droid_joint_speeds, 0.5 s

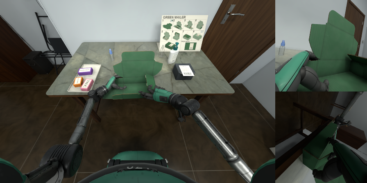R joints -2 32 -18 123 38 -34 -98, 494 -120 835, 94 -4 -35, -3 98 -19, 96, tips 19 20 125, 26 143 97, 4 153 102, -16 81 120, -21 37 54. L joints 22 6 0 67 104 -48 -54, 593 88 790, 24 -88 -41, -84 2 -54, 50, tips 16 -15 122, 21 -80 125, 4 -80 125, -12 -81 122, -28 -83 109. Torso joints 238. Base. Head 0 45. Camera 135 0 1282, 61 0 -79, 0 -100 0

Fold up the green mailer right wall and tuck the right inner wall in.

[0.29, -0.14, 0.01, -0.13, 0.20, -0.69, 0.46, 0.00, 0.000, 0.000, 0.000, 0.002, -0.001, 0.003, 0.000, 0.000, 0.000, 0.007, -0.013, 0.009, 0.000, 0.000, 0.000, 0.00, 0.00, 0.00, 0.00, 0.00, 0.00, 0.00, 0.37, 0.002, 0.000, 0.002, 0.000, 0.000, 0.000, 0.000, 0.000, 0.000, 0.000, 0.000, 0.000, 0.000, 0.000, 0.000, 0.000, 0.000, 0.000, 0.000, 0.00, 0.00]
